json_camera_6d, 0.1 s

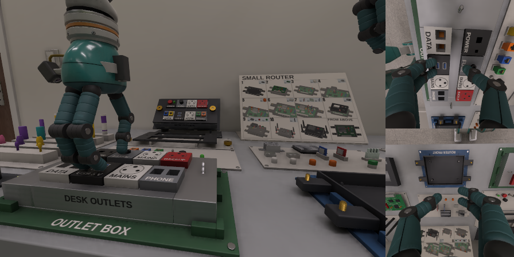R 264 -112 187, 0 99 16, -99 -2 11, 30, tips 0 -24 146, 12 23 147, -12 23 147. L -126 35 236, 2 98 19, 15 -19 97, 49, tips 0 34 145, 12 -32 146, -12 -33 146. Base. Camera 135, 0 -99 -15
{"right": {"position": [0.264, -0.112, 0.187], "rotation": [-0.110, 0.155, -0.982, -0.994, -0.018, 0.108], "gripper": 0.030, "thumb": [0.000, -0.024, 0.146], "index": [0.012, 0.023, 0.147], "middle": [-0.012, 0.023, 0.147]}, "left": {"position": [-0.126, 0.035, 0.236], "rotation": [-0.988, -0.013, 0.153, 0.153, -0.186, 0.971], "gripper": 0.049, "thumb": [0.000, 0.034, 0.145], "index": [0.012, -0.032, 0.146], "middle": [-0.012, -0.033, 0.146]}, "base": [0.000, 0.000, 0.000]}

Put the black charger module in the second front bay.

{"right": {"position": [0.264, -0.112, 0.188], "rotation": [-0.110, 0.154, -0.982, -0.994, -0.018, 0.108], "gripper": 0.031, "thumb": [0.000, -0.024, 0.146], "index": [0.012, 0.023, 0.147], "middle": [-0.012, 0.023, 0.147]}, "left": {"position": [-0.126, 0.050, 0.240], "rotation": [-0.988, -0.014, 0.153, 0.153, -0.190, 0.970], "gripper": 0.050, "thumb": [0.000, 0.033, 0.145], "index": [0.012, -0.033, 0.147], "middle": [-0.012, -0.033, 0.147]}, "base": [0.000, 0.000, 0.000]}
